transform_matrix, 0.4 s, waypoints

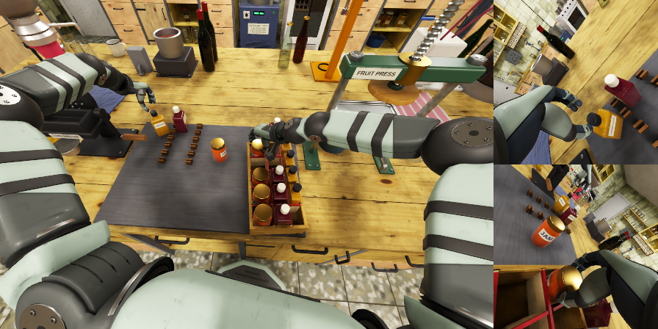R 553 71 114, 10 13 -99, 59 79 16, 47, tips 13 9 105, 21 68 105, 5 69 105, -9 36 47. L 611 512 171, 0 0 -100, -99 -15 0, 35, tips 12 -15 105, 20 -63 106, 6 -63 106, -8 -34 55. Base. Head 13 56. Camera 126 18 621, 55 12 -83, 22 -98 0
right matrix: -0.805 0.586 0.096 0.553 0.593 0.795 0.129 0.071 -0.001 0.160 -0.987 0.114; gripper: 0.047; thumb: 0.013 0.009 0.105; index: 0.021 0.068 0.105; middle: 0.005 0.069 0.105; ring: -0.009 0.036 0.047
left matrix: 0.146 -0.989 0.003 0.611 -0.989 -0.146 -0.001 0.512 0.001 -0.003 -1.000 0.171; gripper: 0.035; thumb: 0.012 -0.015 0.105; index: 0.020 -0.063 0.106; middle: 0.006 -0.063 0.106; ring: -0.008 -0.034 0.055
base: 0.000 0.000 0.000
head: 0.222 0.971

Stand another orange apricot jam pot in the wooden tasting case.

right matrix: -0.805 0.586 0.094 0.553 0.593 0.795 0.127 0.071 0.000 0.158 -0.987 0.113; gripper: 0.059; thumb: 0.013 0.002 0.105; index: 0.021 0.076 0.105; middle: 0.005 0.076 0.105; ring: -0.009 0.035 0.049
left gripper: 0.036; thumb: 0.013 -0.015 0.105; index: 0.020 -0.064 0.106
